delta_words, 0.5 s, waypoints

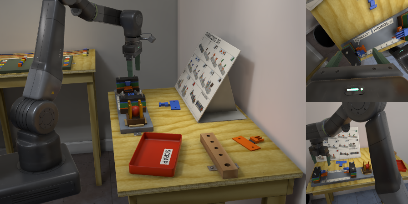R -93 449 1557, 0 100 0, -26 0 -97, 96. Base. Camera 1395, -1 36 93, 100 2 0

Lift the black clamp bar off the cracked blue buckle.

R left 20 up 1 away 20 cw 38 open 14 B500500500
